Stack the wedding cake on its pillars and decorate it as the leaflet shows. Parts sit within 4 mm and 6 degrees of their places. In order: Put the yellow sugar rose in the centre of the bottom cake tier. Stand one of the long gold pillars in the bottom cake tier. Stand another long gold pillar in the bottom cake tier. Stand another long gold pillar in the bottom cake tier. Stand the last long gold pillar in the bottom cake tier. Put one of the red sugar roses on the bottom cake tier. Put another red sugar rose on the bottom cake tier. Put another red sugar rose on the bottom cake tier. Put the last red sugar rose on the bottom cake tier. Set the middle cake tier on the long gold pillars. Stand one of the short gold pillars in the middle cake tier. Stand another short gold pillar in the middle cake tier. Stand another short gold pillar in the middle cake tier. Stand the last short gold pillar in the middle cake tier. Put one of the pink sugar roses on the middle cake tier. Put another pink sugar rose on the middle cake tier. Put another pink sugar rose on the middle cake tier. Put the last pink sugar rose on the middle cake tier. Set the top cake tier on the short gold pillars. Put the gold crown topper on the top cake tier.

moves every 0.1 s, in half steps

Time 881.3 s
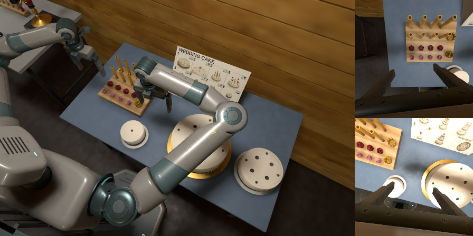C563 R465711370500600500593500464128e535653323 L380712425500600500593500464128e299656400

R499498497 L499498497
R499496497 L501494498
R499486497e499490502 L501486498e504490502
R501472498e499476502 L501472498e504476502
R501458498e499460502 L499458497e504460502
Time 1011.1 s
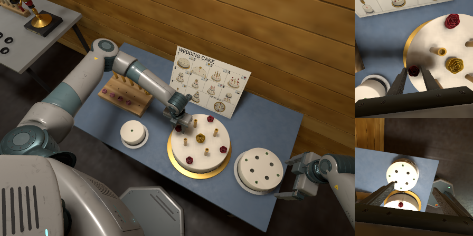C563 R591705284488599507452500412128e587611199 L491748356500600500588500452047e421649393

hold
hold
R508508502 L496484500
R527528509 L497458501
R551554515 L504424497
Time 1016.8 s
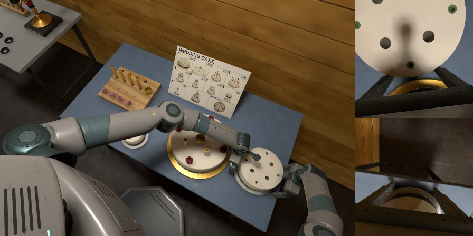C563 R614776293488599507452500412128e582658231 L567776319512599493452500412128e482672336

R467498517 L527498482
R464496518 L528498480
R458498521 L531498478
R454498524 L535498475
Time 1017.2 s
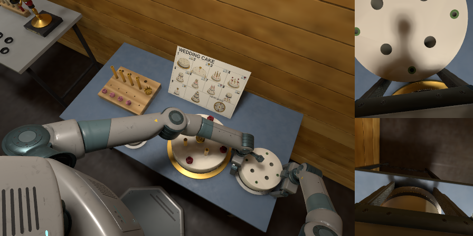C563 R613776293491599505451500413128e582657232 L568776319508599494450499413128e485673329

L533498474
R456498525 L531498473
R456498525 L529498474
L529498474
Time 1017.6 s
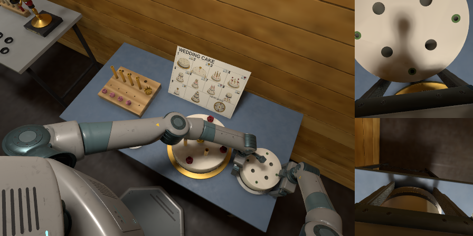C563 R612776293492600504451500413128e583656232 L570776318507600495450499413128e487673324

R461498523506498510500
hold
hold
hold
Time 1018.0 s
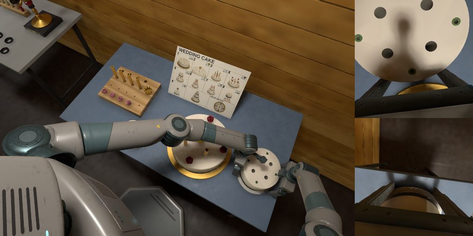C563 R611776294491600505451500413128e583656232 L571776318508600495451499413128e487673323

hold
hold
hold
hold
R474494516 L512494481496498489500
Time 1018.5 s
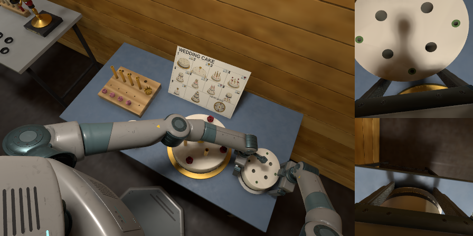C563 R610776294491599505451500413128e583656232 L571776317509599494451499413128e487673323

R474488516506500510500 L511490483495498488500
R474478516510500516500 L513480484493498483500
R475466514513500522500 L511466483489498477500
R475450514518500531500 L512450486484498470500
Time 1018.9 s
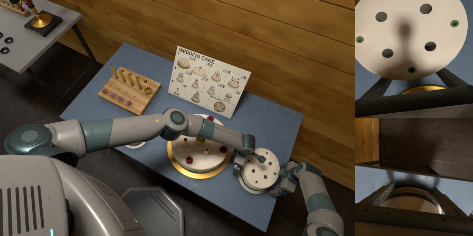C563 R610775295486599508451500413128e583656230 L572776317514599492451500413128e484673331

R476434512520500535500 L510430485481498463500e448480612
R477420511520500535500 L510414485479500462500e445474609
R478410512518500531500 L509402487480500465500e452468595
R481398511516500526500 L509388487483500471500
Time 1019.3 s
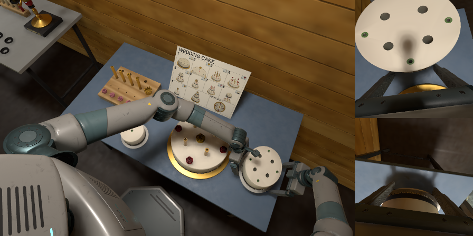C563 R609765295470594517451500413128e584656225 L572766316530594484451501413128e475669349

R481388511513500522500 L507378490487498478500
R477376515516500526500e512462486 L502370492484500474500
R469372518518500531500 L496366496480500468500
R456372525521500538500 L482366504477500461500
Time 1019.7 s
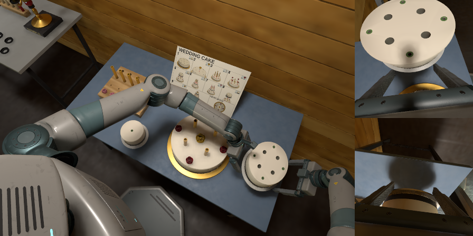C563 R607748296458588523451500413128e586650221 L571750316541589478451501413128e468662362

R444376530525500539500 L468370511474500458500e399486592
R428384535524500541500 L450378519475500456500
R417396541524500541500 L435392526475500456500
R405412546525498539500 L418408533476498459500
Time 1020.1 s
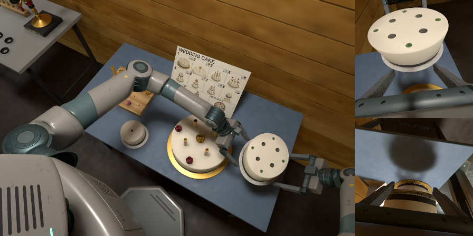C563 R599732300441574532451499413128e587648217 L564732320558575468451501413128e449661377

R398428551523498539500 L406424540477498461500
R392446553520498532500 L396442546480498468500
R387460555514498525500 L392456550484500474500
R384472556512498517500e496512507 L389468551488500480500
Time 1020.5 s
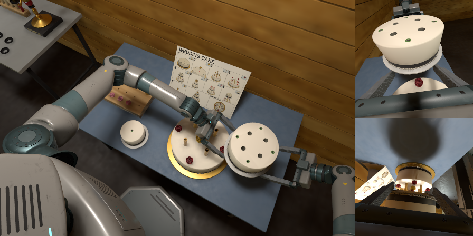C563 R584724308429559539451500413128e586651215 L548725328570560461452500413128e424665387

R384478556509498513500 L389476551490500484500
R384482556 L389480551e386464530
R384484556 L390484549e393454526
R384486556 L390484549e399446523
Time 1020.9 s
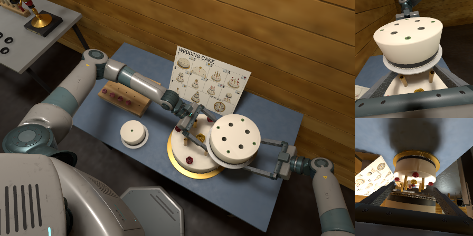C563 R566722317426554541452500413128e586652216 L530723337573554459451500413128e404660393

R385488554 L392484549e402448517
R389488551 L399484545499498497500e405458510
R397488549 L407484542e405476501
R407490542 L417486536e407494493
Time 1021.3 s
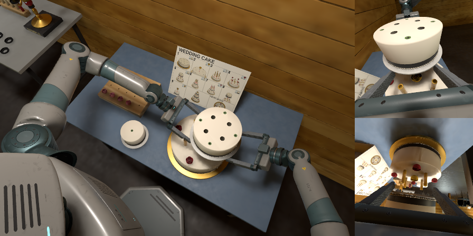C563 R549722325426554541452500413128e586653219 L513723345573554459451499413128e388653395

R418494537 L428490531e414506488
R434504529 L445500524
R451514522 L461510516
R469520513 L478516507
